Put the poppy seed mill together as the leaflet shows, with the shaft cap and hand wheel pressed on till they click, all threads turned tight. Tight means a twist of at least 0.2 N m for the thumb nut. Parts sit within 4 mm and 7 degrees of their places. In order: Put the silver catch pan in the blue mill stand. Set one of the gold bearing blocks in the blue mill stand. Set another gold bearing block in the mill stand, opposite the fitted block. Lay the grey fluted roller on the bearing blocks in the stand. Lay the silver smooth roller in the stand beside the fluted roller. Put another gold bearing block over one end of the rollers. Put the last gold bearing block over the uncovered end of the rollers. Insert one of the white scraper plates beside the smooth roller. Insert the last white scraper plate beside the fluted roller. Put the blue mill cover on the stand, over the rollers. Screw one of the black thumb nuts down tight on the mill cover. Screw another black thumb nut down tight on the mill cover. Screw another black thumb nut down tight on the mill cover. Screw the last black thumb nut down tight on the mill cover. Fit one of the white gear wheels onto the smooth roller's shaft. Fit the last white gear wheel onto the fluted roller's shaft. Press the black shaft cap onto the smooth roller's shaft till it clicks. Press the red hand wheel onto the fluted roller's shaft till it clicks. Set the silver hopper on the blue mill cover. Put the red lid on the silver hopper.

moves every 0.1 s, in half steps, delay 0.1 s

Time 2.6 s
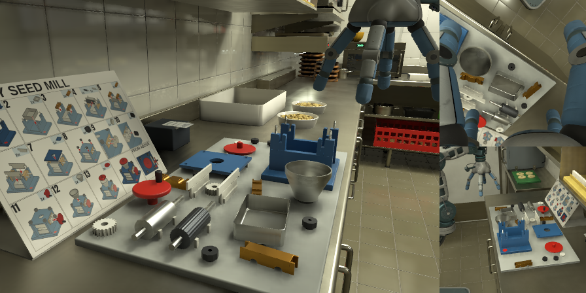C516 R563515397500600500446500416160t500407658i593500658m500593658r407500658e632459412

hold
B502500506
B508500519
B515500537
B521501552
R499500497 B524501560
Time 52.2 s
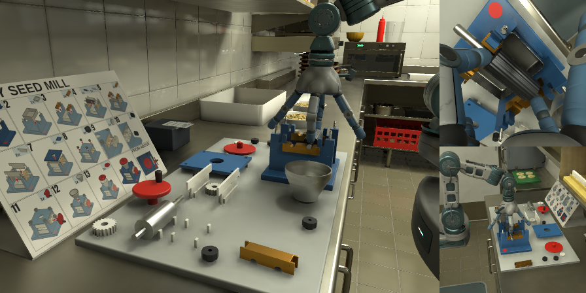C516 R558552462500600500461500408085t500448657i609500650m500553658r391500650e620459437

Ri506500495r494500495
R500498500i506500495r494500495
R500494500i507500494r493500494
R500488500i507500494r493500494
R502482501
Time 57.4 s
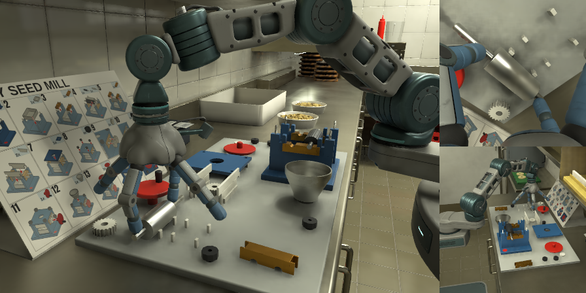C516 R470569392500600500461500408098t500441657i624500638m500558658r376500638e538487408

R500500500
hold
hold
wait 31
Rt500505500m500495500
hold
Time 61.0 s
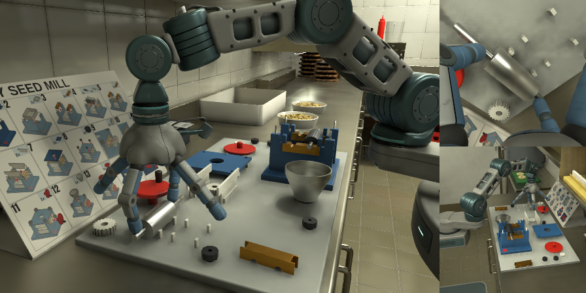C516 R470569392500600500461500408098t500441657i624500638m500558658r376500638e538487408

Rt500505500
Rt500505500m500495500
Rt500505500m500495500
Rt500505500m500495500
Rt500505500m500495500
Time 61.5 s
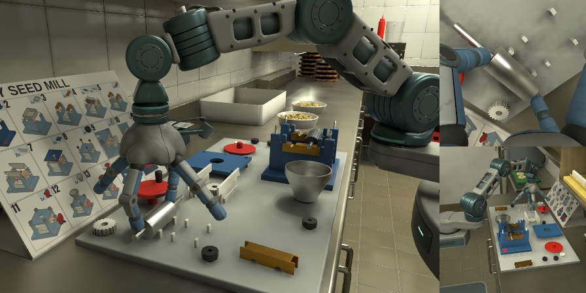C516 R470569392500600500461500408084t500449657i624500638m500552658r376500638e538487408

Rt500499500m500495500
Rm500495500
Rt500502500m500498500
Rt500510499i496500503m500490498r503500503
Rt500516497i493500506m500481495r505500505
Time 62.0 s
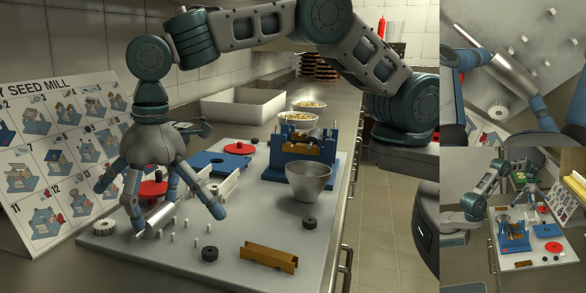C516 R470569392500600500461500408079t500451657i623500639m500548658r377500638e538487409

R500498500t500518496m500476493r507500506
R500494500t500516496i493500505r507500505
R502482501t500517496i493500505m500475493r507500505
R507464504i493500505r507500505
R515446514i493500505r507500505
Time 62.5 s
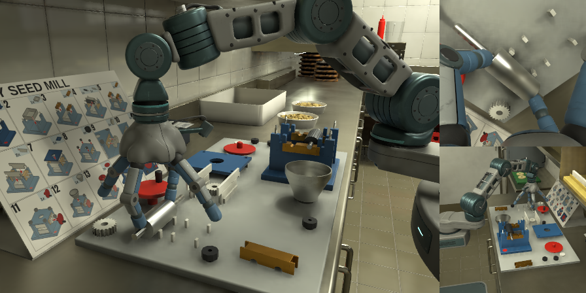C516 R470567392500600500461500408076t500453657i613500647m500548657r386500646e539486409

R532432531i493500505r507500505
R550434547i493500504r507500505
R567444563i493500504r507500504
R576454571i492500504r506500504e575464554
R578458575i493500504r504500502e578466553
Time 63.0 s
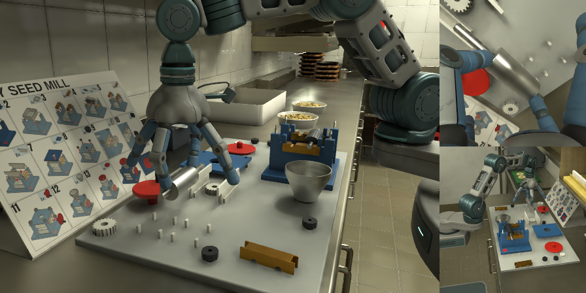C516 R482554403499600500461500408076t500453657i604500652m500548657r396500653e550477416

R579460576i494500503r503500502
R578460575r501500500
R579458573
R581458574
R581458574r502500501
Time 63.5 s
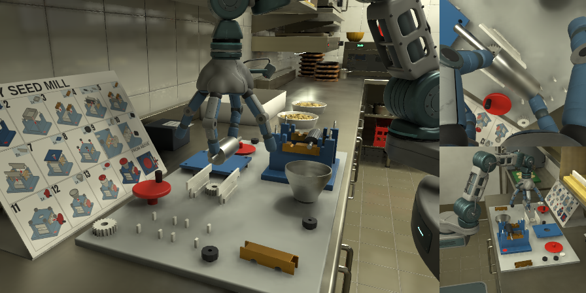C516 R503545423499600500461500408076t500453657i597500656m500548657r399500654e572467428

R578460575r504500502
R578460575
R579462576
R579468576
R579480576
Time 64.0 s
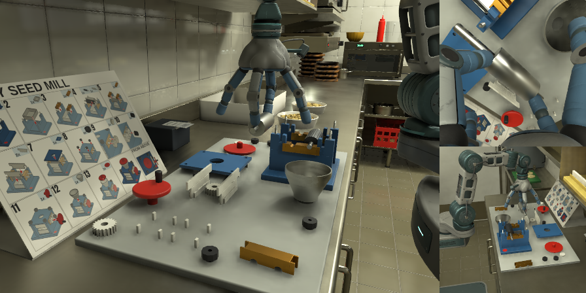C516 R526535445499600500461500408076t500453657i597500656m500548657r402500656e598461437

R581494574
R579508573
R572518569
R558524554
R540524538
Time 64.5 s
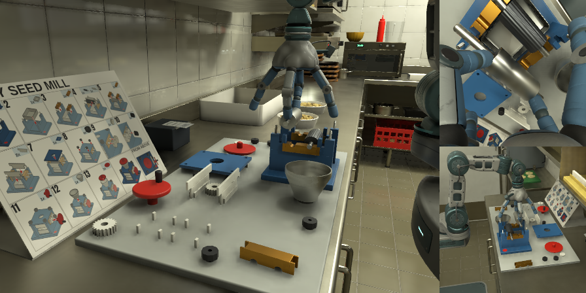C516 R546539463499600500461499408076t500453657i597500656m500548657r402500656e613460439

R523518520501500498500
R509510508
R502502501
hold
hold
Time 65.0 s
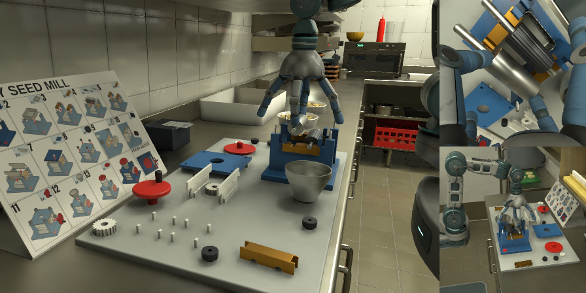C516 R549543466500600500461500408076t500453657i597500656m500548657r402500656e613460440

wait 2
R500498500
R500504500
R501516498
R501524498
R500528500
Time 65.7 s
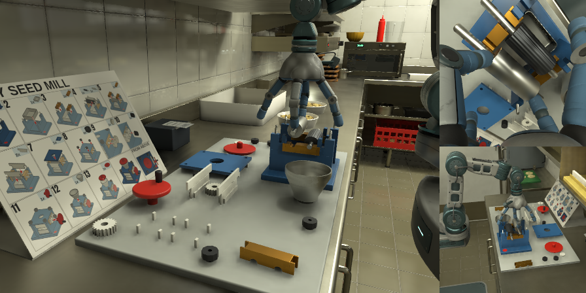C516 R548546466500600500461500408076t500453657i597500656m500548657r402500656e612460440

R500526500
R501516498
R501504498
hold
R500496500
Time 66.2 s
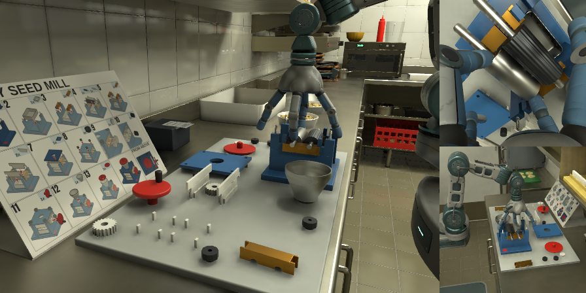C516 R548552466500600500461500408076t500453657i597500656m500548657r402500656e611460441

hold
hold
R500500500t500508498m500487497
Rt500499500m500499500
Rt500498500m500502500
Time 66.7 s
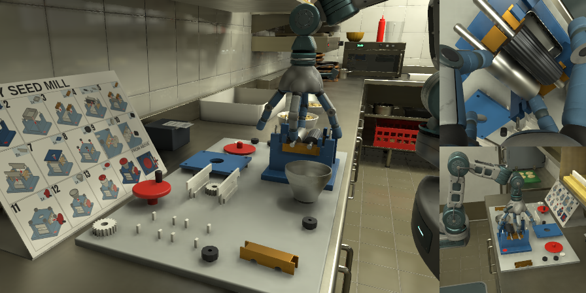C516 R548552466500600500461500408076t500453657i597500656m500548657r402500656e611460441

Rt500496500m500504500
Rt500491500i508500496m500509500r492500496
Ri515500492m500509500r485500491
Ri515500491m500506500r485500491
Ri514500490m500502500r486500490
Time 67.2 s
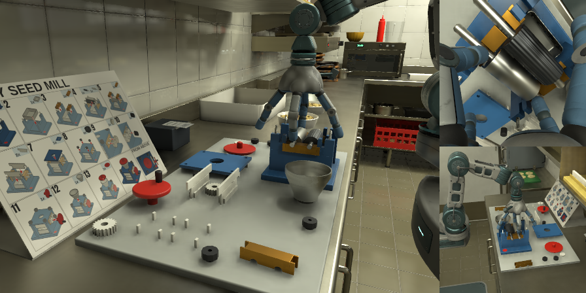C516 R548552466500600500461500408093t500444657i603500653m500556658r396500653e611460441

Ri514500490r487500490
R500496500i510500493r489500492
R500488500i507500495
R500480500i503500497r496500497
R502478501i502500498
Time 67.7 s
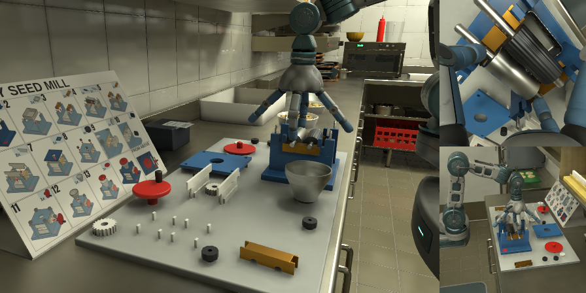C516 R548550466500600500461500408097t500442657i622500640m500558658r377500639e612460440

R500482500r499500499
R500488500
hold
hold
hold
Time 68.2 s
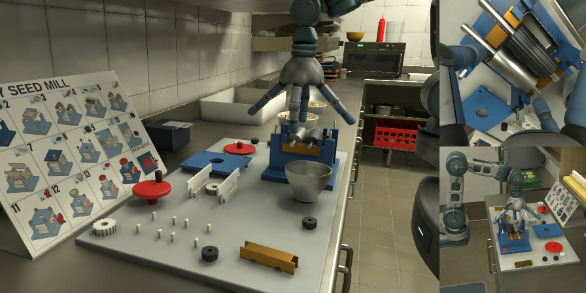C516 R549547466500600500461500408097t500442657i624500639m500558658r376500638e612460440

Rt500498501i499500501m500502501r501500501
Rt500490502i492500506m500510502r508500506
Rt500477502i481500513m500523502r519500513
Rt500470500i474500517m500530500r526500517
Ri477500513m500527498r523500513
Rt500486498r515500508
hold
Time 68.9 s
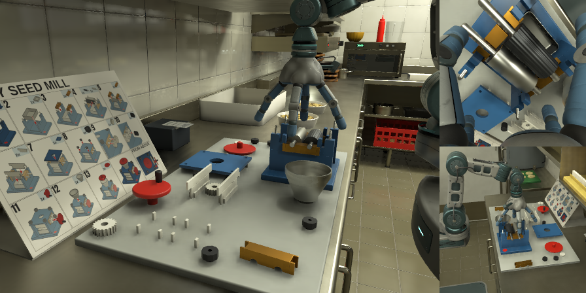C516 R549547466500600500461500408160t500410659i598500655m500589659r402500655e612460440

hold
hold
R500494500500502500500t500512500i487500501m500488500r513500501
R501484503r513500500
R504474512500506500500i488500500m500489500
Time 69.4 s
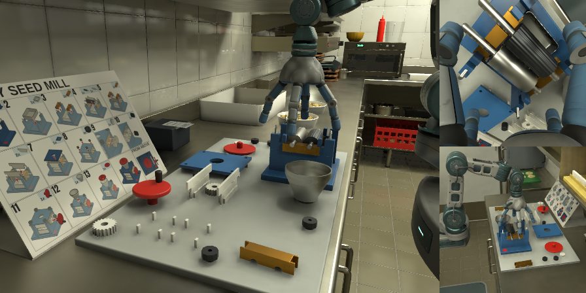C516 R549546466500600500460500408156t500413659i588500658m500588658r412500658e612460440

R508466524500510500500t500510499i490500499m500490499r509500499
R513464539500516500500t500510499i490500499m500490499r511500499
R518470553500522500500t500511500i489500500m500490500r512500500e507506514
R520480561500526500500t500512500i488500500m500489500r512500500
R523486567500528500500t500512500i488500500m500488500r513500500
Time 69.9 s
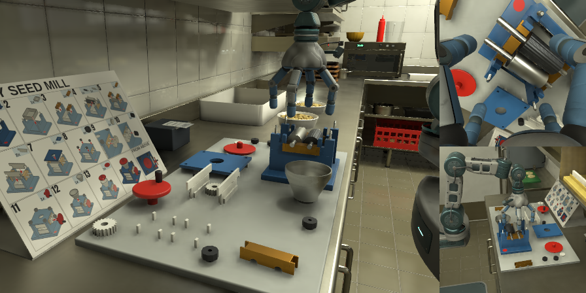C516 R552538475500600500448500415124t500429658i572500658m500573658r429500657e614460441

R520494568500528500500t500512500i488500500m500489500r512500500
R522500569500528500500t500512500i488500500m500489500r512500500
R523504567500530500500t500512500i488500500m500488500r512500500
R521506566500528500500t500512500i488500500m500488500r512500500
R520518561501526498500t500512500i488500500m500488500r512500500
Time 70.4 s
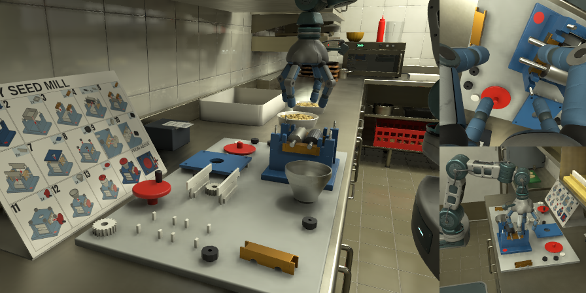C516 R558537493500600499427499432089t500448658i554500658m500556658r446500658e613462447

R517532554503524499500t500512500i488500500m500488500r512500500
R514546545502520501500t500505500i488500500m500488500r511500500
R513556539502516501500t500505500i494500500m500494500r505500500
R512562536502514501500i495500500m500494500r505500500
R511560534501514498500t500504499i496500499m500496499r504500499
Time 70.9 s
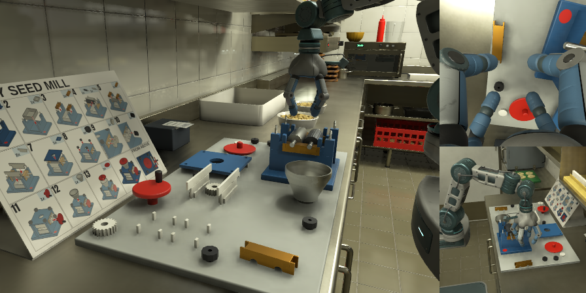C516 R562550508500600500415500448060t500462658i539500658m500541658r460500658e609465456

R511554531501514498500t500508498i489500497m500489497r511500497
R507548526502512501500t500501500i499500500m500498500r501500500
R505534518502508501500t500498501
R505520510t500496501
R501510506
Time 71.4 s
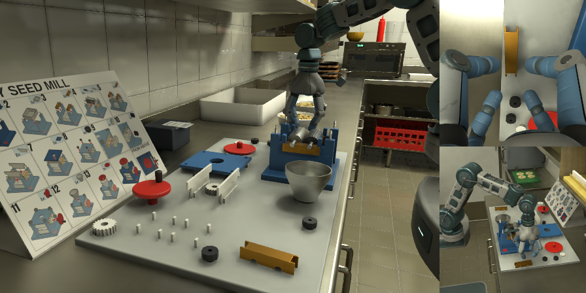C516 R564560513500600500410500456053t500464657i536500657m500536657r464500657e607468461

R502504501500502500500
Ri501500500
R500498500500500500500
R498500499
R498506499
R499516497
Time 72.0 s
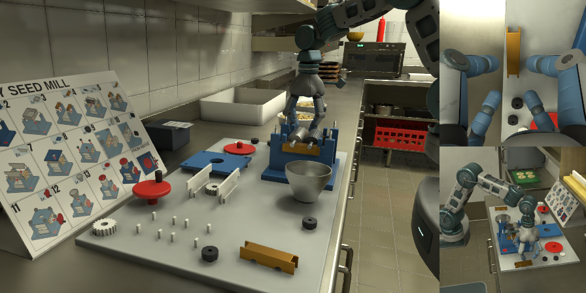C516 R564561514500600500410500456055t500463657i537500658m500537658r463500657e606469462

R501530498
R500542500
R500544500
R500540500
R500528500e500512507
